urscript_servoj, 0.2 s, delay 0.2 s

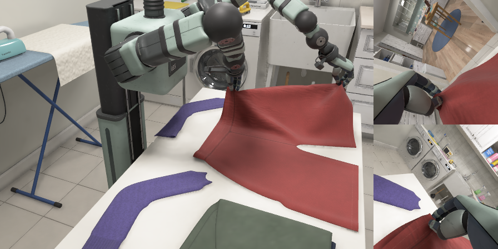R joints 118 6 64 122 13 1 -71, 283 139 119, -3 14 -99, -14 98 14, 0, tips 11 39 101, 14 50 105, 3 51 105, -10 45 102. L joints 127 16 29 83 44 4 -17, 649 261 146, 5 21 -98, -97 -20 -10, 0, tips 10 -38 101, 15 -50 105, 4 -51 106, -10 -44 102. Torso joints 686. Base. Camera 560 -980 640, -32 80 -51, 93 37 -1
servoj([2.0607, 0.1131, 1.1091, 2.1253, 0.2310, 0.0161, -1.2370]) # right
rq_move(255) # right
set_thumb([0.011, 0.039, 0.101]) # right
set_index([0.014, 0.050, 0.105]) # right
set_middle([0.003, 0.051, 0.105]) # right
set_ring([-0.010, 0.045, 0.102]) # right
servoj([2.2137, 0.2774, 0.5048, 1.4442, 0.7631, 0.0617, -0.3000]) # left
rq_move(255) # left
set_thumb([0.010, -0.038, 0.101]) # left
set_index([0.015, -0.050, 0.105]) # left
set_middle([0.004, -0.051, 0.106]) # left
set_ring([-0.010, -0.044, 0.102]) # left
set_torso([0.686])
set_base([0.000, 0.000, 0.0000])

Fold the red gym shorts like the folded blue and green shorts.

servoj([2.0924, 0.2358, 1.1047, 2.2033, 0.1946, -0.0299, -1.2821]) # right
set_thumb([0.016, 0.060, 0.089]) # right
set_index([0.016, 0.032, 0.097]) # right
set_middle([0.004, 0.042, 0.101]) # right
set_ring([-0.010, 0.046, 0.103]) # right
servoj([2.2652, 0.1737, 0.5323, 1.4429, 0.8945, 0.0246, -0.2182]) # left
set_thumb([0.017, -0.060, 0.089]) # left
set_index([0.017, -0.030, 0.096]) # left
set_middle([0.004, -0.039, 0.100]) # left
